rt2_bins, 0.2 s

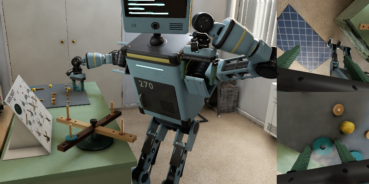R 9 -759 21, 0 -1 -100, 21 -98 1, 60. L 320 351 368, 0 -1 -100, 0 -100 1, 110. Base. Camera 1241 805 643, -74 -59 -31, -63 78 1

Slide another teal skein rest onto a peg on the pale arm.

0 128 128 128 128 128 128 166 128 128 128 128 128 128 0 128 128 128
